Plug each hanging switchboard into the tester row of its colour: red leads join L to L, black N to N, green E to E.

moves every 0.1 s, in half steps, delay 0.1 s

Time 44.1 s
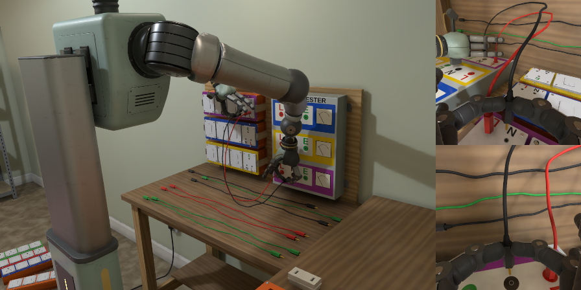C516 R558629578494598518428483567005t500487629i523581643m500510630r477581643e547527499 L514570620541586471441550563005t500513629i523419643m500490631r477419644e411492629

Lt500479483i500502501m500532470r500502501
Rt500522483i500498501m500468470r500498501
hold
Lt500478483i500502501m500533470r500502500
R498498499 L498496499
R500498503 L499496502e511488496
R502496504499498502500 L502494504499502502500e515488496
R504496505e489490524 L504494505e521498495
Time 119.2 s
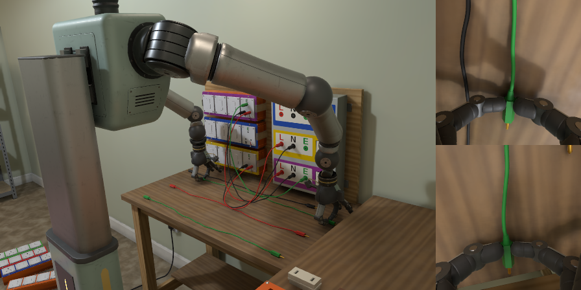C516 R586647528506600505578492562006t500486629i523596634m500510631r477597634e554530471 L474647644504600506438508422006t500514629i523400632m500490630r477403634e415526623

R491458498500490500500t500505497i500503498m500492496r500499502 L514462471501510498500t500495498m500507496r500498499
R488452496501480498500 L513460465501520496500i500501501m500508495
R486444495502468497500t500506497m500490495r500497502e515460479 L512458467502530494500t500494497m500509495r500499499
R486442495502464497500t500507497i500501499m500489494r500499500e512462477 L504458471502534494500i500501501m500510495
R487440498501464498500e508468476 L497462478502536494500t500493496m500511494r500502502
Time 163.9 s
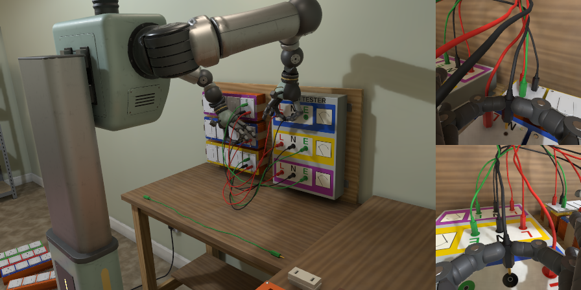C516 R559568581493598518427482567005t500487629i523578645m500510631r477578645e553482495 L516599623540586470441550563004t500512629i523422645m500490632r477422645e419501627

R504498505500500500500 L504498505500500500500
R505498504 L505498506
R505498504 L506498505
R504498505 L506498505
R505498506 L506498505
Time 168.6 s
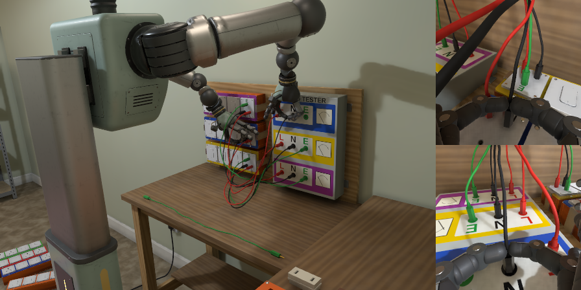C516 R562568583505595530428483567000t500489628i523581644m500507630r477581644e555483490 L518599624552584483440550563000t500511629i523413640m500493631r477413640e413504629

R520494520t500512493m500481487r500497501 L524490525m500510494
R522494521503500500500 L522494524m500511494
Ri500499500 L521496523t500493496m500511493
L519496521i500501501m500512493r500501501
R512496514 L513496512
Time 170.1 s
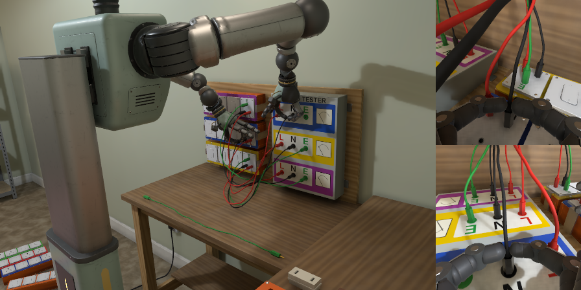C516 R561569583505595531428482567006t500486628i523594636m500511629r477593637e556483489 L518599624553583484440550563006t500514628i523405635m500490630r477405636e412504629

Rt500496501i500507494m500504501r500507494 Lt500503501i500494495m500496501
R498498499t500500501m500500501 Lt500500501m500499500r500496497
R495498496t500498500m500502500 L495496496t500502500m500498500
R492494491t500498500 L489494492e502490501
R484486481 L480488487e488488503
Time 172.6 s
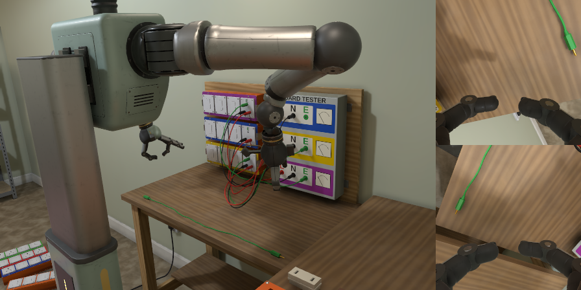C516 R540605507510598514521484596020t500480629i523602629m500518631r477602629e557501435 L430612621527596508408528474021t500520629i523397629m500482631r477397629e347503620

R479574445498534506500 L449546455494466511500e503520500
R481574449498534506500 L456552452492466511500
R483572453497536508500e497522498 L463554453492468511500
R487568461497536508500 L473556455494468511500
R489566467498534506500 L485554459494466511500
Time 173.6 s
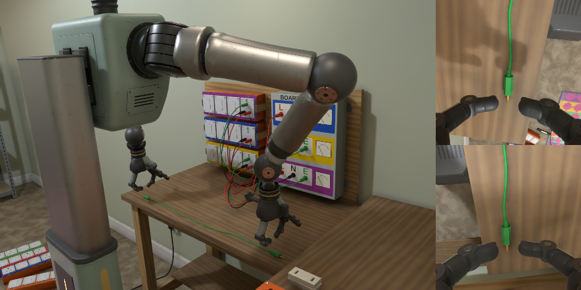C516 R533638488506600505570492571020t500480629i523602629m500518631r477602629e554515433 L417638601505600505431507428021t500520629i523397629m500482631r477397629e361516625

hold
hold
hold
hold
L500498500
R499498502
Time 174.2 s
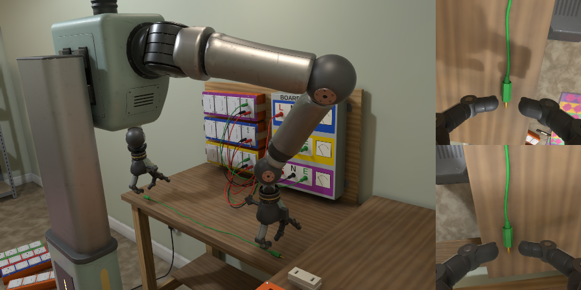C516 R533640487506600505570492571020t500480629i523602629m500518631r477602629e554516433 L417639600505600505431508428021t500520629i523397629m500482631r477397629e363517625

L500500500
hold
hold
R500510500500502500500 L500508500500498500500
R500522500500504500500 L502518501500496500500
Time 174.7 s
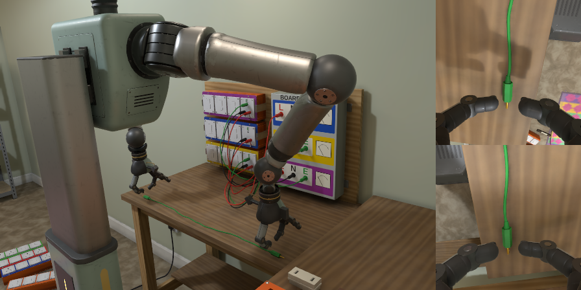C516 R533640488506600505570492571020t500480629i523602629m500518631r477602629e554516434 L417639601505600505431508428021t500520629i523397629m500482631r477397629e363517625

R499528502500504500500 L503526502501494498500
R499528502502504501500 L503528502501494498500
R498524499 L503524500500496500500
R498518496 L501518498
R498514499 L498514499
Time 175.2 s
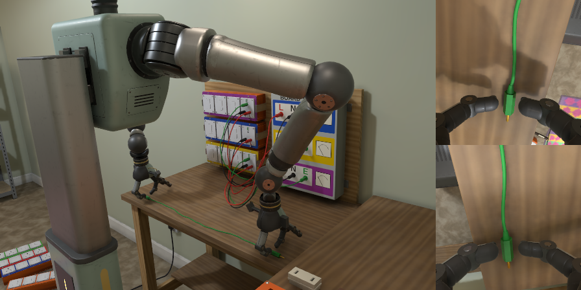C516 R533647488505600505573493568020t500480629i523602629m500518631r477602629e554520437 L419646601505600506435508425021t500520629i523397629m500482631r477397629e367521625

R498510499 L498510499
R498506499
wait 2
Rt500502500m500498500 Lt500498500m500502500
Rt500506500m500495500 L498500499t500494500m500505500
Lm500505500
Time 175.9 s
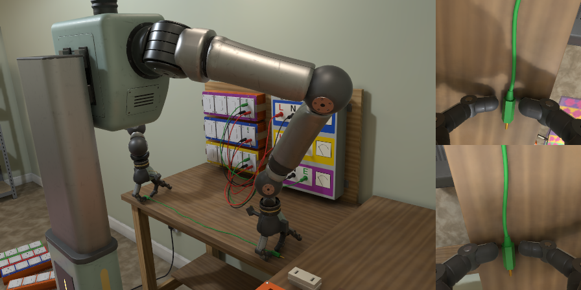C516 R533649488505600506572493569020t500480629i523602629m500518631r477602629e554521438 L418648601505600506435508425020t500520629i523397629m500482631r477397629e368523625

Rm500495500 Lm500505500
Rt500503500m500495500 Lt500497500m500505500
Rt500500501m500495500 Lt500497500m500505500
Rt500501498i500498501m500495497r500499501 Lt500502500m500501500
Rt500503498i500498502m500494497r500497502 Lt500499498i500502502m500505496r500501501
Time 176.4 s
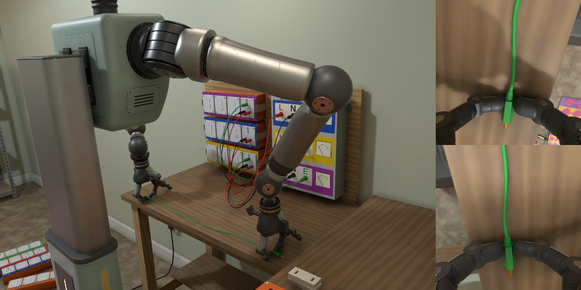C516 R533649488505600506572492569009t500485629i523602629m500513631r477602629e554521438 L418648601505600506435508425008t500514629i523397629m500488631r477397629e368523625

Ri500496503r500496503 Lt500497498i500504503m500507496r500502502
Ri500497503r500497503 Li500504504m500506497
Rr500498502 Li500504503r500502502
Ri500498501 Lt500496498i500503502
Ri500500499r500499501 Lm500506497r500502502
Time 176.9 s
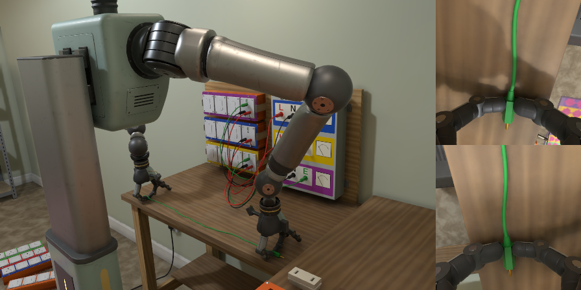C516 R533649488505600506572492569008t500486629i523599632m500511630r477599632e554521438 L418648601505600506435508425007t500514628i523401632m500490630r477399631e368523625

Lt500495498i500502502m500507497
Ri500500501r500499500 Lm500508496
Ri500499501r500501499 Lt500495497i500502502m500509495r500501501
R498494499 L498494499t500494497m500510494
R498488499r500499500 L498490499i500501500m500511494r500502501
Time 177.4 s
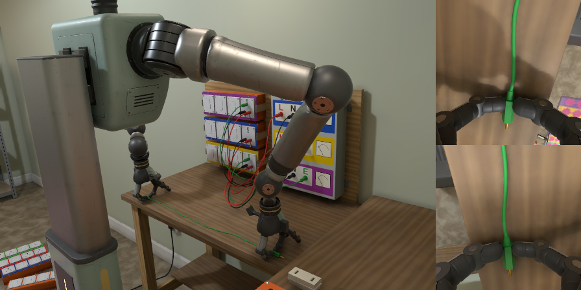C516 R533649488505600506572492569008t500486629i523598633m500511630r477597634e554521438 L418648601505600506435508425006t500514628i523404635m500490630r477401633e368523625

R498480499r500498501 L500480497
R500472500t500504499m500495498 L502472497t500492496i500501501m500513493
R499466502500498500500t500504498i500499501m500494497r500499501 L513466490501502498500i500502502m500514492r500504503
R499460504501492498500t500505498m500493497 L526462482501508496500
R502454511501482498500t500505497i500498501m500492496 L533458482501516488500t500491495i500501500m500515491r500505503
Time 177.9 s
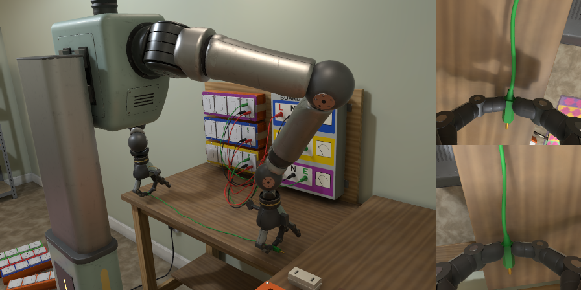C516 R533643488505600506572492569006t500486629i523597634m500511631r477596634e554518435 L420643600506600506434508425006t500514629i523405636m500490631r477404634e366520625

R505448516501472498500t500506497i500498501m500491495r500498501 L537456490503524482500t500490494m500516489r500503502
R509442522501468498500m500490494r500498501 L536456499503528480500t500489494i500500499m500517489r500502502
R514436525502468497500t500507496i500499501m500489494r500498501 L536456509503530480500i500502502r500501501
R519434529502468497500 L539454518503530480500i500503502m500519488r500502501
R521434533501468498500t500508496i500499501m500488493r500499501e508468503 L538454526501530478500t500488493m500519487r500500499
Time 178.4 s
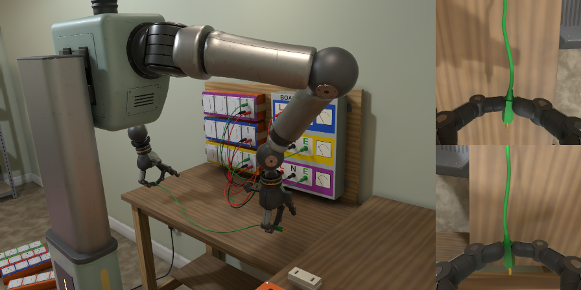C516 R536629494505599509553490584006t500487629i523594635m500510631r477594636e554511431 L430631599522597505421521442005t500513629i523407637m500490631r477408638e359515624

R524434538501468498500t500509495i500498501m500487492e509468512 L538456533501530478500m500520486r500501501
R528430540501466498500e509468512 L540456540503530480500t500488492i500502501m500521485r500501501
R529430541501468498500t500509494i500498501m500485491r500498501 L541458542501528481500
R530430544501468498500 L541458545500528480500t500487492m500522484
R530430547501468498500t500510494i500499501m500483490r500498502 L542458548501528478500
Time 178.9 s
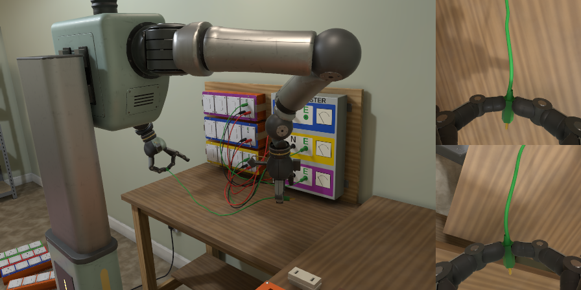C516 R543610504503599512524488596006t500487629i523592637m500511631r477593637e556503432 L442618608541591497414538466005t500513629i523411639m500490631r477410639e351509622

R532430551502468497500 L545458550503528480500t500486491i500502501m500523482r500502501
R532430554502468497500t500511493i500498501m500482488 L548458550503530480500e517486510
R534432555503468500500 L550460550503530480500t500485490i500502501m500525481r500502501
R534434558503468500500t500512492i500498501m500481487r500498501 L553462549503530480500i500502501m500525480r500502501
R534436558502468497500e509466549 L555464543501528478500
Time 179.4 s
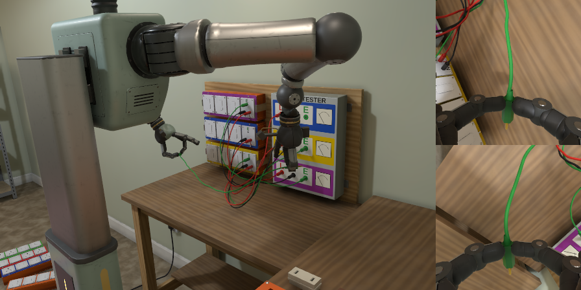C516 R552590519501599515493485599005t500487629i523590638m500510631r477591638e558496439 L455607622556582485417555491005t500513629i523413640m500490631r477413640e353506623

R532440561502468497500t500513492i500499501m500480486e508462553 L560464537501528478500t500484489i500502501m500526479r500502501
R529446561501468498500t500513491m500479485r500498501e508470553 L562466531503530480500
R526450562501468498500 L567470524503528480500t500483488i500502501m500527477r500502501
R527456565502468497500t500514491i500498501m500478484 L573470519503528480500
R525464563502468497500 L577474507503528480500i500502501m500529476r500502501
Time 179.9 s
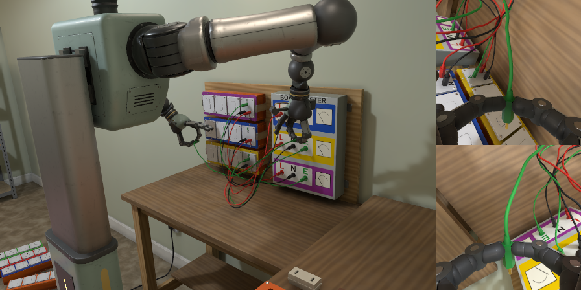C516 R561575537497599516463484591005t500487629i523589639m500510631r477588640e560487453 L473597632565570469431571514005t500513629i523415641m500490631r477415641e365506628

R521468565504468498500t500515490i500498502m500477483r500498501 L582476496503528480500
R519474569504468498500t500515489m500476482 L587480483503528480500t500482487i500502501m500530474r500502501
R516484569502470497500 L593482472503528480500e598512508
R511494566501472498500t500516488i500498501m500475480r500498501 L593488462501526481500t500481486i500502502m500530473r500502501
R506500559503476500500 L589490457502522484500m500531472r500502501
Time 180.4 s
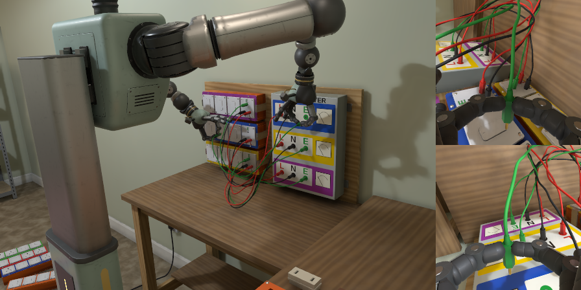C516 R567567556494598517437483576005t500487629i523587641m500510631r477586641e559483471 L496591630566558452452582532005t500513629i523417642m500490631r477417643e387509631

R503504547501484498500t500517488m500474479r500498501 L572496456502514491500t500479485i500502501m500532472r500502501
R500504537501492498500t500517487i500498501m500473478r500498501 L560492460502506494500
R498504523 L539496467t500478484i500502501m500533470r500502501
R498504513t500518487i500498501m500472477r500498501 L526498475t500478483m500534468r500502501
R498502506 L512496487
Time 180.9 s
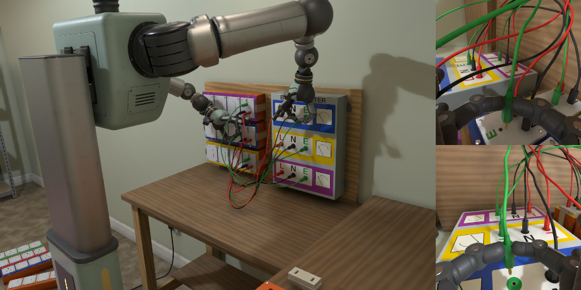C516 R568568569492598517427482566005t500487629i523584642m500510631r477584642e557483485 L515590620565553445463585538005t500512629i523420644m500490632r477419644e403513630

Rt500519486i500498501m500471476r500498501 Li500502501m500535467r500502501
Ri500498501m500471475r500498501
Rt500520485i500498501m500470474
hold
Rt500520484i500498501m500469472r500498501
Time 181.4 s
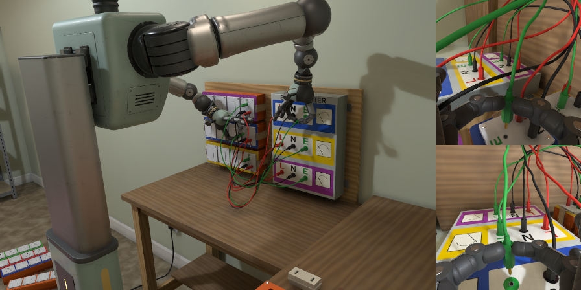C516 R568569570492598517427483566005t500488629i523582643m500510631r477582643e557483486 L517590619565553445463585538004t500512629i523421645m500490632r477421645e404513629

R498498496
R499498494t500521483i500498501m500468471r500498501 L498498496
Re496492505
hold
Ri500498501m500467470r500498501
R497498498
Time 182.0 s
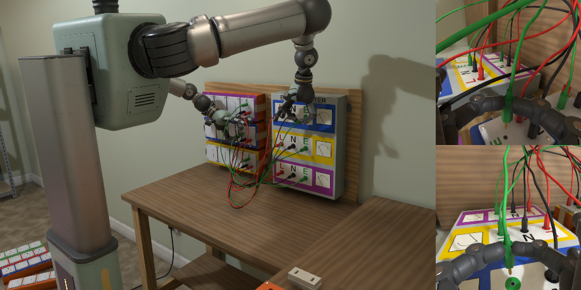C516 R568569569492598518427482566005t500488629i523580644m500510631r477580644e556482486 L517590618565553445463585538004t500512629i523421645m500490632r477421645e404514629

L500498497
hold
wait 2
R500496500 L500500500500502500500
R500494503 L503500502
R502496504501500498500 L505500504
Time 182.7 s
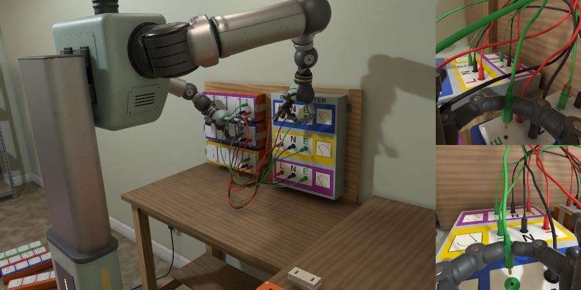C516 R568569570492598517427482566005t500488629i523578645m500510631r477578645e556482486 L517590619565553445464585538004t500512629i523422645m500490632r477421645e405514629

R503496502 L504498505502502501500
R503496502 L504498505
R503498502 L505496504
R502498504 L505496504
R502498504 L506496505
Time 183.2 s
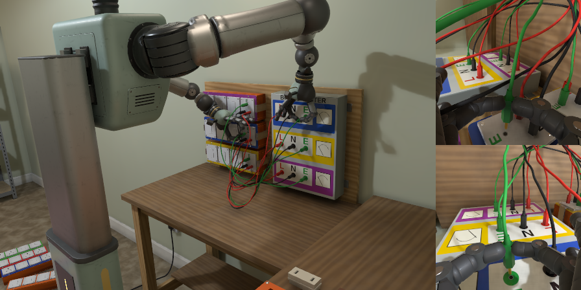C516 R570568571493598518427483566005t500488629i523578645m500510631r477578645e556482487 L519590620564553445464584539004t500512629i523422645m500490632r477422645e407514629

R504498505 L505498506
R506498505 L505498506
R506498505 L505496506
R505498506 L507496508
R507498508 L507498508
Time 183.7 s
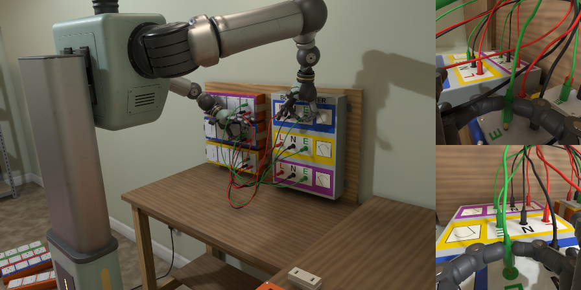C516 R571568573493598518427483566005t500488629i523578645m500510631r477578645e555482490 L520590622564553445464584539004t500512629i523422645m500490632r477422645e410514628

R508498509 L508498509
hold
R505500504
hold
hold
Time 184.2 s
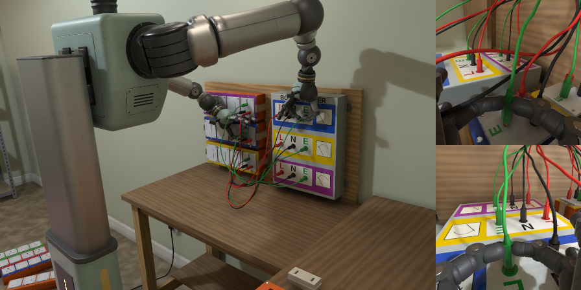C516 R572568574493598518427483566005t500488629i523578645m500510631r477578645e554482492 L521590623564553445464584539004t500512629i523422645m500490632r477423645e412514628

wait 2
R500500500t500512492m500480487 L504498501t500480484i500498499m500533470r500497499
R500500497501500498500t500500501m500499500 L501498498498500499500t500489492i500488494m500520485r500492496
R495500494506502495500t500499500m500500501 L498498493501492496500t500501498i500480488m500502495r500485491
R491500488512502491500m500501500 L491498488505486494500t500505500i500483489m500495498r500485491
R488504486513502490500t500499500 L490498483506484492500t500506501i500485489m500495499r500485491
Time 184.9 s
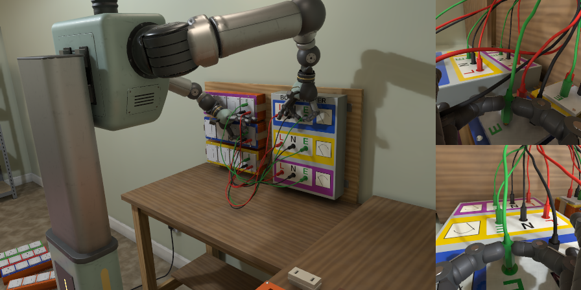C516 R572568574495598520427483567006t500487630i523578645m500511632r477578645e555482490 L521590623566553447463585539005t500512629i523413641m500489632r477419644e409515628

R485504487513504490500t500498500m500501500 L493496480507484490500t500507502i500486488m500495500r500479484e466506505
R487504491512502491500t500495500i500502499m500505500r500502499 L495494484507486490500t500505501i500488489r500481484
R490504493509502492500t500495499i500513493m500505499r500512494 L497494488506490492500t500503501i500492492m500499500r500483484
R496502495506502495500i500514492m500504499r500514492 Li500495494r500483484
Rt500499499i500514492m500501499r500514492 L500488493502498494500i500496496r500483484
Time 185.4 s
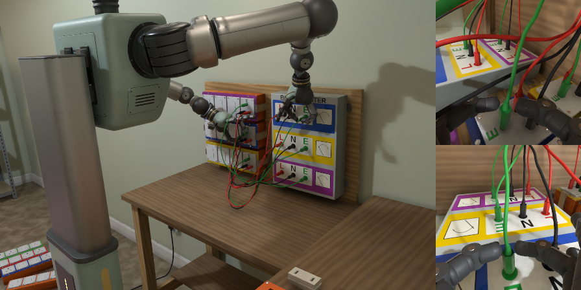C516 R571569573504596529427483566012t500484629i523579645m500514632r477579644e559484479 L520592621575552459462584539016t500517628i523395627m500483630r477406636e400516630

Rt500501500i500513491r500513491 Li500498498r500484485
R496496495t500503500i500511491m500498500r500512491 Lt500500502i500501501m500501500r500487488
Rt500506500m500495500 Lt500496501i500504504m500505500r500495495
Rt500505500 Lr500496496
Rm500495500 Lt500495500i500503503m500505500r500496496
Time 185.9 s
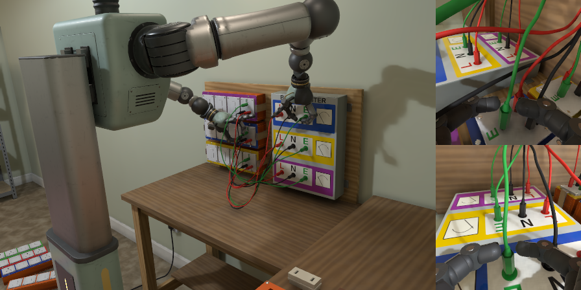C516 R570569573505595531427482566013t500484629i523599632m500515631r477601630e559484478 L520592621576552461462584538014t500517629i523394626m500484630r477402633e399516630

Rt500503500m500495500 Lt500496500m500505500
Rt500503500m500495500 Lm500505500
Rt500503500m500495500 Lt500496500m500505500
Rt500500499m500497498 Lt500501500m500501500
Rt500505497i500502498m500490494r500498502 Lt500495497i500502501m500508495r500494495
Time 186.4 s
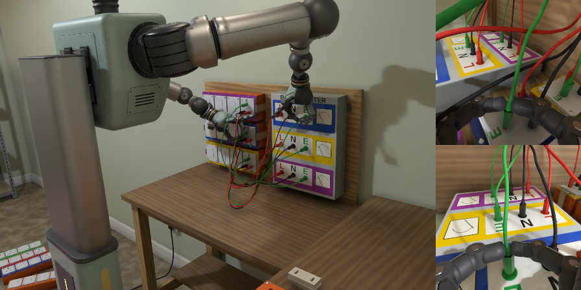C516 R570569573505595531427482566003t500488629i523598633m500509631r477603629e559484478 L520591621576551461463585538004t500512629i523397629m500491631r477405636e398516630

Rt500510494i500499501m500484489r500494505 Lt500491494i500505504m500515490r500497497
Rt500512493i500496503m500482488r500493506 Lt500487491i500506505m500520486r500499500
Ri500495504r500493506 Lt500488492i500506505m500518487r500502501
Ri500494504r500494505 Li500506505m500518488r500502501
R500496500t500507496i500494504m500488493r500493505 L500494500i500507505r500502501
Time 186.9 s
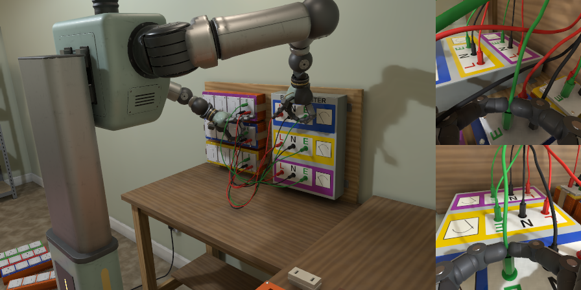C516 R570569573505595531427482566000t500489628i523595635m500507630r477597634e559484478 L520591620577551460464585538000t500511628i523402633m500493630r477409638e398516630

R502494504t500505497i500495503m500491495r500494504 L502492504i500507504r500504502
R505494506i500494503m500490494 L505492506i500507504r500504502
R510494510t500507496i500494503m500488493r500496502 L509494512i500507504r500503502
R512496514t500508495i500494503m500486491r500496502 L511494516i500507504r500502501
R515496516t500510495i500494503m500484490r500496502 L513494519i500507504
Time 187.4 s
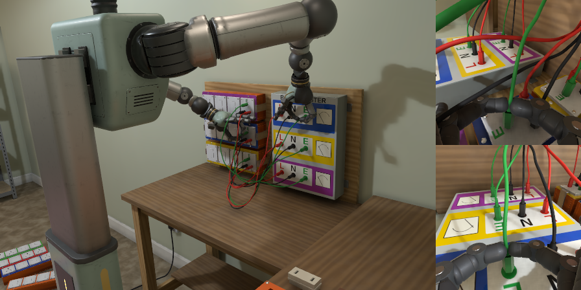C516 R570569573505595531427483566000t500489628i523586641m500507630r477589640e558484479 L521590621577550460464585539000t500511628i523412640m500493630r477418644e399516629

R517494520t500511493i500494503m500483488r500495503 L516494522i500506503r500500499
R521492523t500512493m500481487r500495502 L517494525i500505502r500500499
R521494523r500496502 L517494525r500500499
R521494523 L517492525t500489494r500500499
Rr500497501
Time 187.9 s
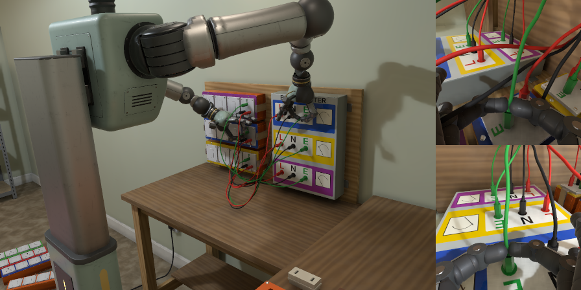C516 R571568574505595530427483567000t500490628i523579645m500507630r477581644e558484482 L522590622576551460464585539000t500510627i523422645m500493629r477424646e402517629

hold
R512496514 L509492514
R502498507 L502494507
R497500500 L497494498
R494500495 L494494495
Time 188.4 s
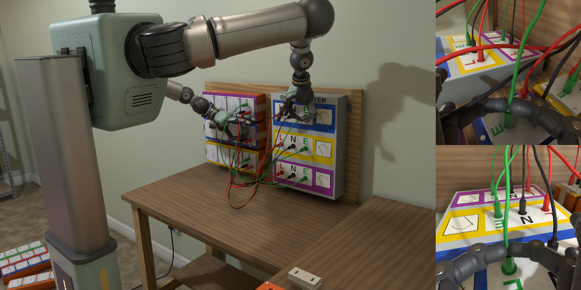C516 R571568574505595531428483567000t500490628i523578645m500507630r477578645e558484481 L522590622576551460464585538000t500510628i523423645m500493629r477426646e401517629

L495494494
R495498496 Lr500496499
Rt500507496i500506497m500487492r500506497 Lt500493496i500493497m500512492r500492497
R497498498t500499499i500514492m500499497r500514492 L495494496t500501499i500486492m500500498r500482491
Rt500493501i500519489m500508500r500519489 Lt500506501i500481489m500492501r500481489
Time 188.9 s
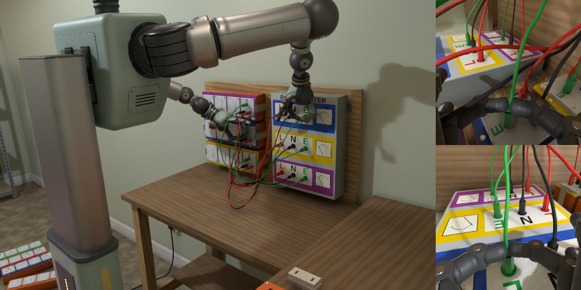C516 R571569574505595531427482567000t500490628i523579645m500507630r477579645e559484479 L522590622577551461464585538000t500511628i523421645m500493630r477423646e399517630

Rt500493501i500517489m500509500r500515490 Lt500507501m500491501r500482489
Rt500493501i500513490m500509501r500511492 L496494495t500508501i500488491m500491501r500484488
Rt500496501i500507494m500505501r500508494 Li500492494m500495500r500483487
Rt500499500m500501500 Lt500506501i500493494m500499500r500483486
Li500495495r500482486
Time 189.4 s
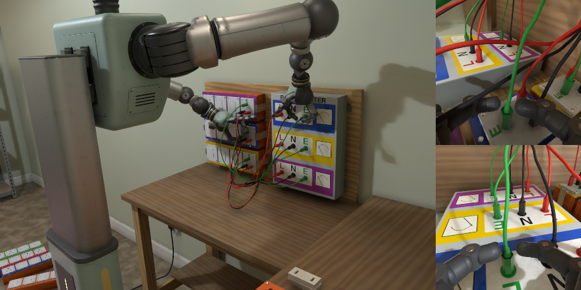C516 R571569574505595531427482566016t500482629i523600631m500516630r477600631e559484479 L521591622576552460463584538016t500517628i523401632m500483630r477411640e399516629

Lt500504502i500497497r500482485
Rt500498500m500502500 L498488496t500506503m500498500r500481483
R492496491 L492488494t500507503i500499499r500482483
R486492485 L483486490i500499499r500481482
R481482476 L471482486t500506503r500481481
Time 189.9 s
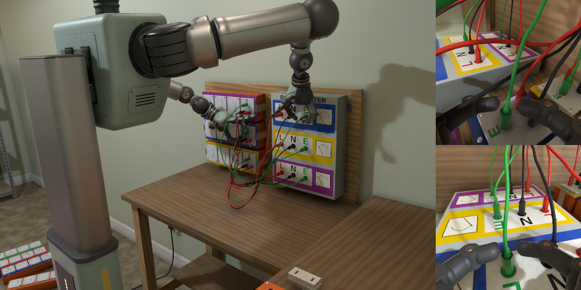C516 R571569573505595531427482566018t500481628i523601631m500517630r477603629e559484478 L521591621575553461462584539019t500520628i523398630m500483630r477406637e399516630

R479476465 L457476491t500503502i500497497r500481481
R484476448 L443476513t500498500i500496496r500481481
R490480436e503490452 L434480536t500496499r500481480
R493486418500502500500 L422482555501500496500i500496495r500480479
R491496401496508502500t500499500m500501500 L409486562503498500500i500495495m500499500r500480478e440478500
